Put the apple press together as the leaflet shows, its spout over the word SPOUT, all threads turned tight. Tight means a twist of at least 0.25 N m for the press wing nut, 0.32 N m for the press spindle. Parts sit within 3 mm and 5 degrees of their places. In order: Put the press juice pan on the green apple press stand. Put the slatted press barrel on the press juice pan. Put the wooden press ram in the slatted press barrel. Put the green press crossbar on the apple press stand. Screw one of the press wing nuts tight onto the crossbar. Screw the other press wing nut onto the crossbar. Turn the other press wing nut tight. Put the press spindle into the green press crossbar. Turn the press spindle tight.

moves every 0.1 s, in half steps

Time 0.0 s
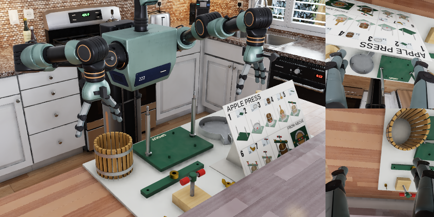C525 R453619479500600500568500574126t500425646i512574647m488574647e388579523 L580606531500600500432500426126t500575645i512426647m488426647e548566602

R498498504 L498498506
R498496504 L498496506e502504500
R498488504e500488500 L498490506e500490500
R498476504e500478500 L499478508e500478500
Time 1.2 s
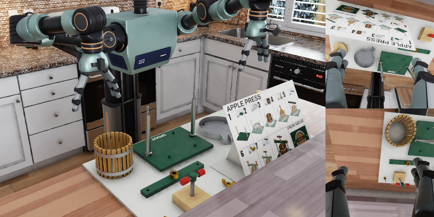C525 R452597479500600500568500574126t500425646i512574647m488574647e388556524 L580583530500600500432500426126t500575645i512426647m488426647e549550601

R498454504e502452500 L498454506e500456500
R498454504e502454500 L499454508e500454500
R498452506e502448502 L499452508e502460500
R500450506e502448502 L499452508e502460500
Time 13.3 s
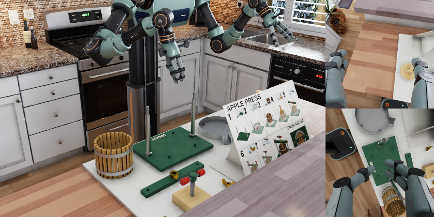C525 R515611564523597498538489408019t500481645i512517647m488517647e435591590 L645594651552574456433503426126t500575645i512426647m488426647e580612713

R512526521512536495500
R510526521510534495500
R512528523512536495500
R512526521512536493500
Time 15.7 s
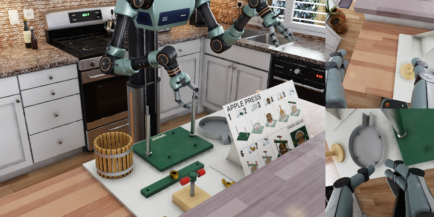C525 R532649587546589495415542469019t500481645i512517647m488517647e441619632 L645594651552574456433503426126t500575645i512426647m488426647e580612713

R513528517512534495500
R513530519514534495500
R513530519514536493500
R513530517514534493500
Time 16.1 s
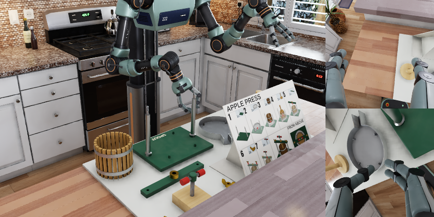C525 R535655590547588493412547492019t500481645i512517647m488517647e445622642 L645594651552574456433503426126t500575645i512426647m488426647e580612713

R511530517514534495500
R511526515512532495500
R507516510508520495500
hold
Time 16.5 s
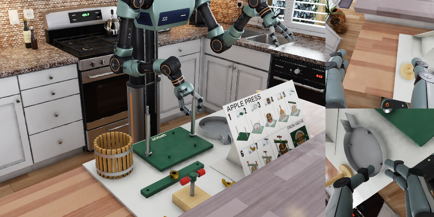C525 R538661593549587489415550519019t500481645i512517647m488517647e449623650 L645594651552574456433503426126t500575645i512426647m488426647e580612713

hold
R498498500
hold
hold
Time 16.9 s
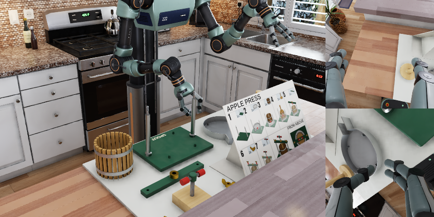C525 R537661593549587489415550519019t500481645i512517647m488517647e449623650 L645594651552574456433503426126t500575645i512426647m488426647e580612713

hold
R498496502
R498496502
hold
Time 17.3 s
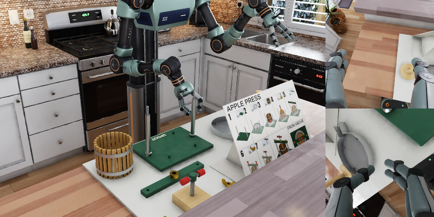C525 R537661593549587489415550519019t500481645i512517647m488517647e449623650 L645594651552574456433503426126t500575645i512426647m488426647e580612713

hold
R532498502500502500500
R566498501
R576498502
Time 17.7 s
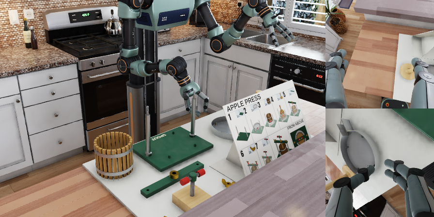C525 R546661593549587489416550519019t500481645i512517647m488517647e458624653 L645594651552574456433503426126t500575645i512426647m488426647e580612713

R562498501
R534498502500502500500
hold
hold
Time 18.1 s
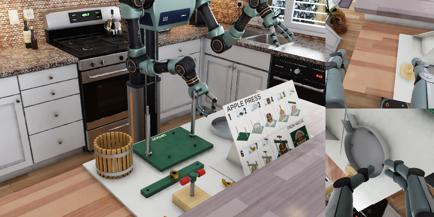C525 R553661593548587489416550520019t500481645i512517647m488517647e468624655 L646594651551574456433503426126t500575645i512426647m488426647e580612713

R496496500498500500500
hold
hold
hold
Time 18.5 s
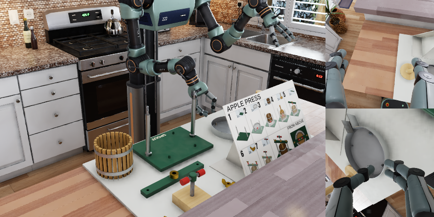C525 R553661593548587488415550520019t500481645i512517647m488517647e468624655 L645594651552574456433503426126t500575645i512426647m488426647e580612713

hold
R500518500
R502536500
R504542500
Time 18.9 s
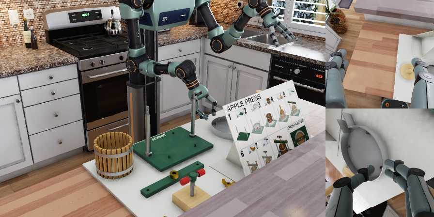C525 R554666593548587488415550520019t500481645i512517647m488517647e468624655 L645594651552574456433503426126t500575645i512426647m488426647e580612713

R506536500502500498500
R508534499
R506530500
R504528500
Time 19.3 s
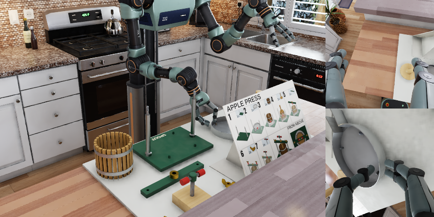C525 R555673593549587489416550520019t500481645i512517647m488517647e468624654 L645594651552574456433503426126t500575645i512426647m488426647e580612713

R502526500
R500516500
hold
hold
Rt500503501i500495500m500495500
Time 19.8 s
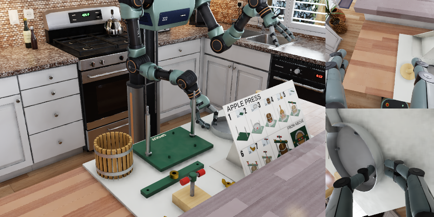C525 R556676592549587489416550520019t500481645i512517647m488517647e469624653 L645594651552574456433503426126t500575645i512426647m488426647e580612713

Rt500504501m500494500
Rt500505500i500494500m500494500
Rt500506500i500494500m500494500
Rt500506500i500494500m500494500
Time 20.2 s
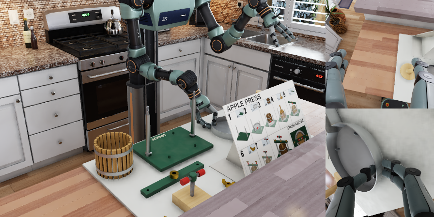C525 R556676592549587489416550520009t500486646i512512647m488512647e469624653 L645594651552574456433503426126t500575645i512426647m488426647e580612713

Rt500505500i500494500m500494500
R500494502t500501499i500498499m500498499
R500474500t500513494i500490495m500490495
R500450500t500524486i500481490m500481490
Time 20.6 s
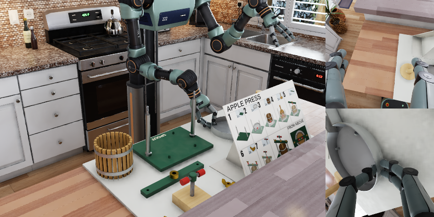C525 R556675592549587489416550520001t500490646i512508647m488508647e469624653 L645594651552574456433503426126t500575645i512426647m488426647e580612713

R498438500t500531479i500475486m500475486
R498442502t500532479i500476486m500476486
R498456502
R498480502t500529481
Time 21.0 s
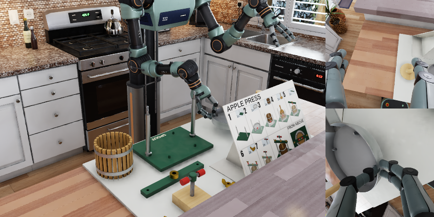C525 R556665592548587489415549520000t500492645i512507646m488507646e470624654 L645594651552574456433503426126t500575645i512426647m488426647e580612713

R498494500
hold
hold
R498496502498500496500
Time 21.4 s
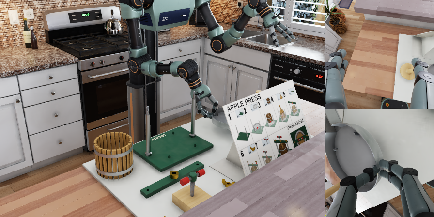C525 R556664592548587489415549520000t500492645i512507646m488507646e471624654 L645594651552574456433503426126t500575645i512426647m488426647e580612713

R494496502498492498500
R488496501498476500500
R482498497496464500500
R480498497496460500500
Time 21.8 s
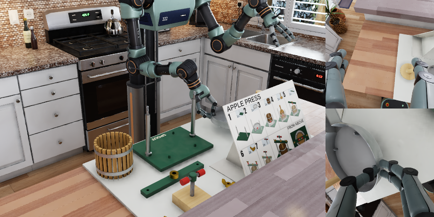C525 R554664593548588494413548510000t500492645i512507646m488507646e468624649 L645594651552574456433503426126t500575645i512426647m488426647e580612713

R480498497496462502500
R482498497496462502500
R484496497496462502500
R486496499496462500500
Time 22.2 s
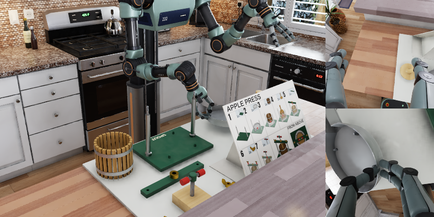C525 R550664592545589506413545480000t500492645i512507646m488507646e466624641 L645594651552574456433503426126t500575645i512426647m488426647e580612713

R486496499496462500500
R488496497496462500500
R490496497496462500500
R494494496498462500500
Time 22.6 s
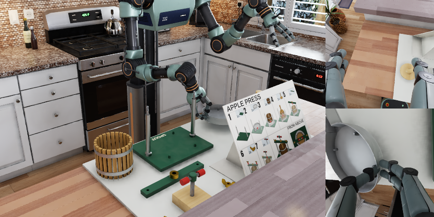C525 R548665591540591515421542455000t500492645i512507646m488507646e466623635 L645594651552574456433503426126t500575645i512426647m488426647e580612713

R500492498500462500500
R506490500500460500500
R510490501500460500500
R516490503502462500500
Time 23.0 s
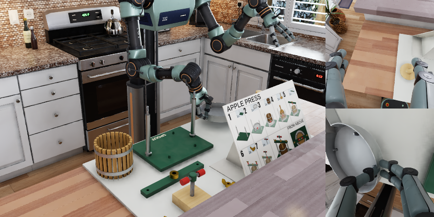C525 R549664591532591525436540434000t500492645i512507646m488507646e472622630 L645594651552574456433503426126t500575645i512426647m488426647e580612713

R526488502502462498500
R534484504504462498500
R542482505504462498500
R548478505504462496500
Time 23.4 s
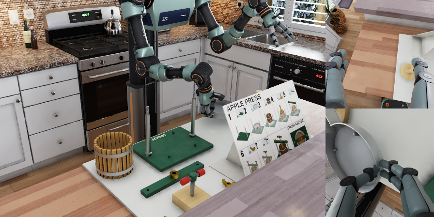C525 R556662591524591534457541420000t500492645i512507646m488507646e484618625 L645594651552574456433503426126t500575645i512426647m488426647e580612713

R554474502502460496500
R556470500502460496500
R558466500500462496500
R558460496498462496500
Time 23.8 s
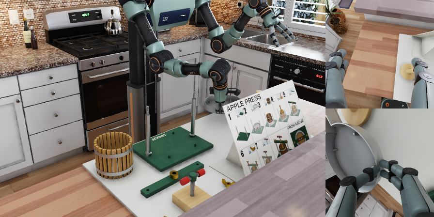C525 R567657591515591540480542411000t500492645i512507646m488507646e500610621 L645594651552574456433503426126t500575645i512426647m488426647e580612713

R553456490496462496500
R547454487494464494500
R541452485492464495500
R535450481490464497500
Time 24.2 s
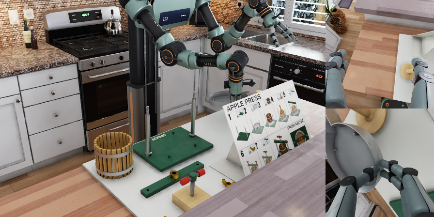C525 R579648588506593537510536407000t500492645i512507646m488507646e513599616 L645594651552574456433503426126t500575645i512426647m488426647e580612713

R529450480488464497500
R524450478488464497500
R520448474488464497500
R514448475488466499500
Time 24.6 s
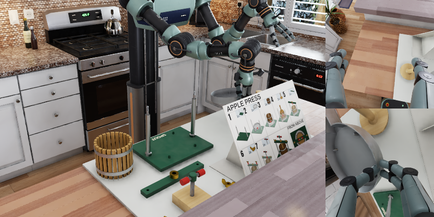C525 R585638583499596528535526410000t500492645i512507646m488507646e521588614 L645594651552574456433503426126t500575645i512426647m488426647e580612713

R510450473486466503500
R506450473486464503500
R504452474486464503500
R500454474486464505500
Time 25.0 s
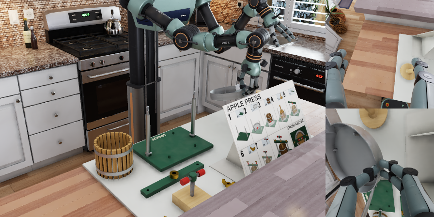C525 R588629577492598515557517420000t500492645i512507646m488507646e526580612 L645594651552574456433503426126t500575645i512426647m488426647e580612713

R498456472488464507500
R496458472489464509500
R492460473489464511500
R490462475489464511500
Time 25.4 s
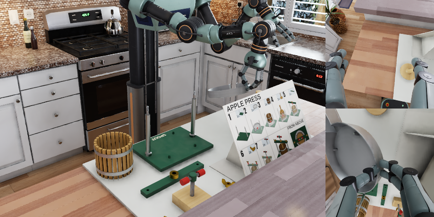C525 R588621570484599502576514436000t500492645i512507646m488506646e529572611 L645594651552574456433503426126t500575645i512426647m488426647e580612713

R486466475491466511500
R484468475491466513500
R480472475491466517500
R480472475493464519500
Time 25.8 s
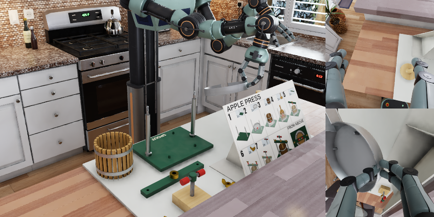C525 R586616564478597491587516453000t500492645i512507646m488506646e531568611 L645594651552574456433503426126t500575645i512426647m488426647e580612713

R476476478495464518500
R474482478495466520500
R470488480496468522500
R468488480496468522500
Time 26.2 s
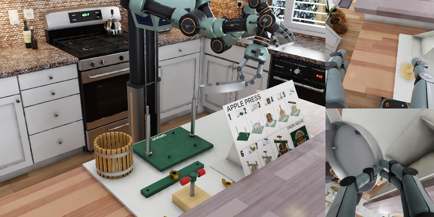C525 R581612557468592479594528478000t500492645i512507646m488506646e532566611 L645594651552574456433503426126t500575645i512426647m488426647e580612713

R465494483500468524500
R463498483502470526500
R461504483502470526500i500476486m500478488
R457508485504470528500
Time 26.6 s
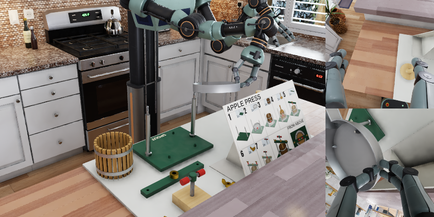C525 R576612553459587472591542497000t500492645i512507646m488506646e530570611 L645594651552574456433503426126t500575645i512426647m488426647e580612713

R455512487504472530500
R455518489506474530500
R451524492508474529500
R449528490510476529500
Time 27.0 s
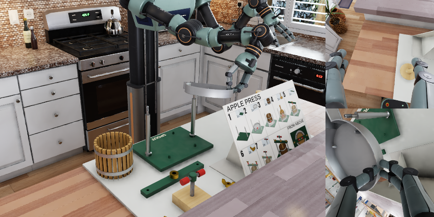C525 R566617549449578465578560520000t500492645i512507646m488506646e528577612 L645594651552574456433503426126t500575645i512426647m488426647e580612713

R441538492512476529500
R433550493514478531500
R429560495516482527500
R424570498518484523500
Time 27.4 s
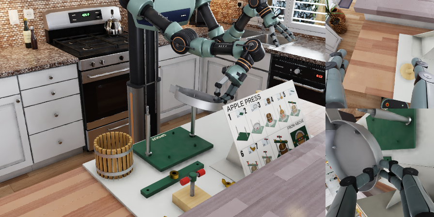C525 R553628547440571464560570538000t500492645i512507646m488506646e522587613 L645594651552574456433503426126t500575645i512426647m488426647e580612713

R424580504515490515500
R428584509510500503500
R439582514507510489500
R449574518504518478500
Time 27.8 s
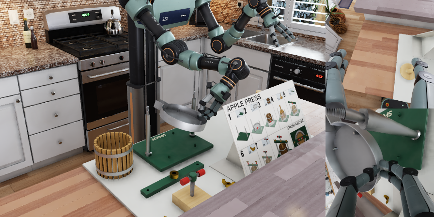C525 R539646548439574471559567546000t500492645i512507646m488506646e511599615 L645594651552574456433503426126t500575645i512426647m488426647e580612713

R461562519502524474500
R475548518500526472500
R485536515498524474500
R487538515498524478500
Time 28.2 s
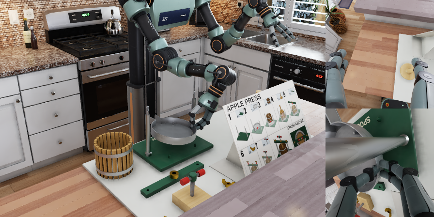C525 R533658551452586481579551535000t500492645i512507646m488506646e501607616 L645594651552574456433503426126t500575645i512426647m488426647e580612713

R491528511501516486500
R494512506500508494500
hold
hold
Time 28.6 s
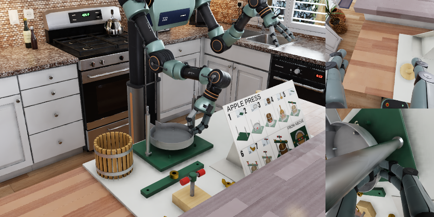C525 R532663552458589485585545528000t500492645i512507646m488506646e498609615 L645594651552574456433503426126t500575645i512426647m488426647e580612713

hold
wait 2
R498494504
hold
hold
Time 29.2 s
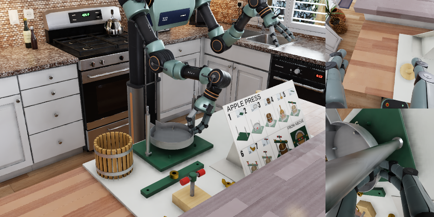C525 R532663552458589485585545529000t500492645i512507646m488506646e498609616 L645594651552574456433503426126t500575645i512426647m488426647e580612713

hold
R498500504502500504500
R498506504
R498514504
R498518504
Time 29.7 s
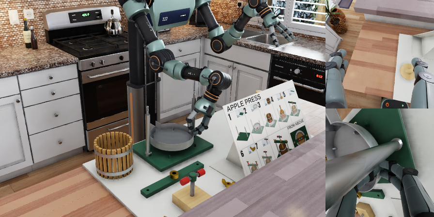C525 R532665553457589486584545529000t500492645i512507646m488506646e498608615 L645594651552574456433503426126t500575645i512426647m488426647e580612713

R498518504500500502500
R498514502
R498514502
R498514502
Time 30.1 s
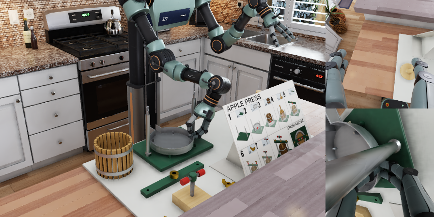C525 R532670553457589487584545529000t500492645i512507646m488506646e499608615 L645594651552574456433503426126t500575645i512426647m488426647e580612713

R498506502
hold
hold
hold
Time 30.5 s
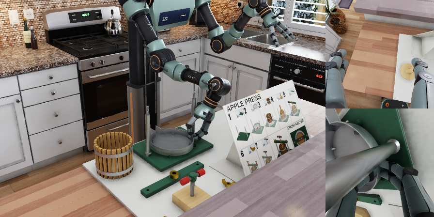C525 R532671553457589486584545529000t500491645i512507646m488506646e499608615 L645594651552574456433503426126t500575645i512426647m488426647e580612713

R498500502500500500500t500516491i500488494m500489495
Rt500501500i500499500m500499500
Rt500499500i500502500m500502500
Rt500498500i500503500m500503500
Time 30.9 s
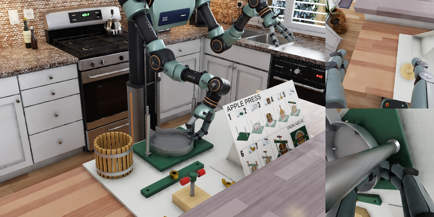C525 R532671553457589487584545529002t500489646i512508646m488507646e499608615 L645594651552574456433503426126t500575645i512426647m488426647e580612713

Rt500497499i500504500m500504500
Rt500493499i500509500m500510500
Rt500486500i500514501m500515501
Rt500489501i500512501
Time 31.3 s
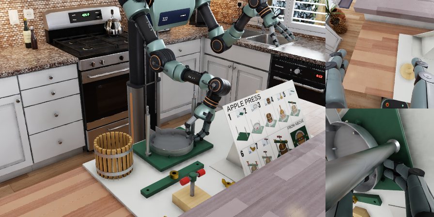C525 R532671553457589487584545529023t500479645i512519646m488519646e499608615 L645594651552574456433503426126t500575645i512426647m488426647e580612713

hold
hold
Rm500502500
Ri500501500
R498482502m500502500
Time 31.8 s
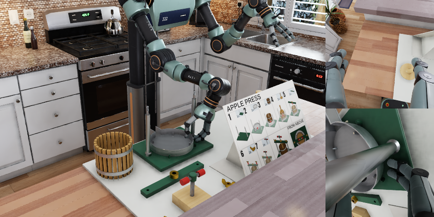C525 R532671553457589487584545529031t500475646i512523647m488523646e499608615 L645594651552574456433503426126t500575645i512426647m488426647e580612713

R500454502
R502440502500504500500
R502450500498516502500
R501462492496526502500m500499500
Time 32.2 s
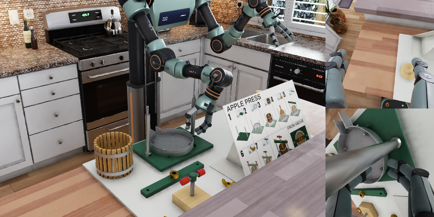C525 R533660553456589489586546523032t500475646i512524647m488525646e500607614 L645594651552574456433503426126t500575645i512426647m488426647e580612713

R503472482496534502500
R500476472498538500500
R495476464498538496500
R485480459495534490500
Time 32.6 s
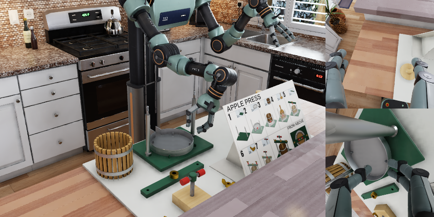C525 R533656546455589499589545498032t500475646i512524647m488524646e503599605 L645594651552574456433503426126t500575645i512426647m488426647e580612713

R471480454493532484500
R455482455490530479500
R439484460488526475500
R428488475484520475500
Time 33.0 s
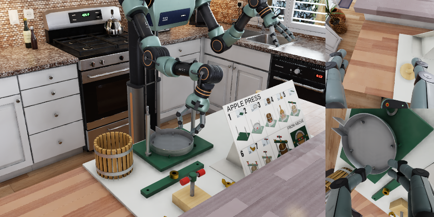C525 R523653537469595500592530476032t500475646i512524647m488524646e492600599 L645594651552574456433503426126t500575645i512426647m488426647e580612713

R421488494480518479500
R417488512477516484500
R416486528475512488500
R409484541473512490500
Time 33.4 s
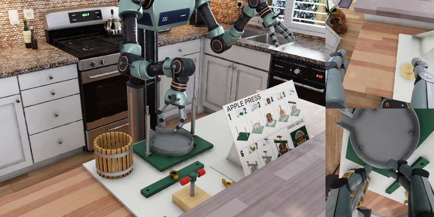C525 R506650539480597485592513463032t500475646i512524647m488524646e466610602 L645594651551574456433503426126t500575645i512426647m488426647e580612713

R409482549473514492500
R408482555475514492500
R414482556477512494500
R426482552482512495500
